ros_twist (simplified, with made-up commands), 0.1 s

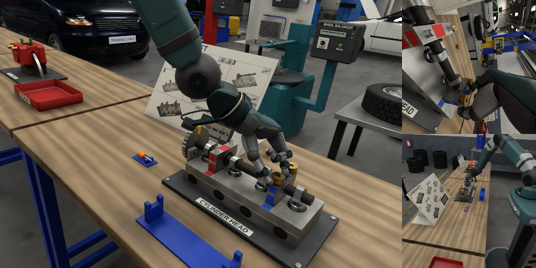R 424 -562 977, -17 -59 -79, 96 -28 0, 20, tips 15 22 124, 16 71 125, 6 43 74. Base. Camera -39 -678 1279, 76 47 -45, 56 -83 7

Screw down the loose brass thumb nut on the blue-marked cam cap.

twist: {linear: {x: 0.000, y: 0.000, z: 0.000}, angular: {x: 0.00, y: 0.00, z: 0.00}}
gripper: {position: 0.016}
thumb: {thumb_x: 0.001, thumb_y: 0.063, thumb_z: 0.007}
index: {index_x: 0.001, index_y: -0.042, index_z: 0.000}
middle: {middle_x: 0.000, middle_y: 0.000, middle_z: 0.000}
cmd_vel: {linear: {x: 0.000, y: 0.000}, angular: {z: 0.00}}
